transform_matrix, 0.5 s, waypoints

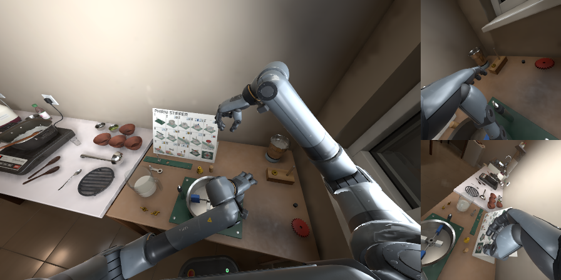R 529 -99 404, 0 0 -100, 43 90 0, 19, tips 17 29 124, 25 65 125, 6 65 125, -13 40 67. L 361 -157 160, -6 -13 -99, -69 72 -5, 96, tips 17 37 106, 32 -129 107, 6 -131 108, -20 -130 104. Base. Head -4 46. Camera 131 -6 752, 69 -5 -72, -7 -100 0
right matrix: -0.905 0.426 0.003 0.529 0.426 0.905 0.003 -0.099 -0.001 0.004 -1.000 0.404; gripper: 0.019; thumb: 0.017 0.029 0.124; index: 0.025 0.065 0.125; middle: 0.006 0.065 0.125; ring: -0.013 0.040 0.067
left matrix: -0.721 -0.691 -0.057 0.361 -0.681 0.721 -0.129 -0.157 0.130 -0.054 -0.990 0.160; gripper: 0.096; thumb: 0.017 0.037 0.106; index: 0.032 -0.129 0.107; middle: 0.006 -0.131 0.108; ring: -0.020 -0.130 0.104
base: 0.000 0.000 0.000
head: -0.072 0.802

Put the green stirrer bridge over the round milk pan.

right matrix: -0.905 0.426 0.003 0.528 0.426 0.905 0.003 -0.099 -0.001 0.004 -1.000 0.404; thumb: 0.016 0.029 0.123
left matrix: -0.293 -0.954 -0.055 0.436 -0.704 0.255 -0.663 -0.113 0.647 -0.155 -0.747 0.216; index: 0.032 -0.130 0.107
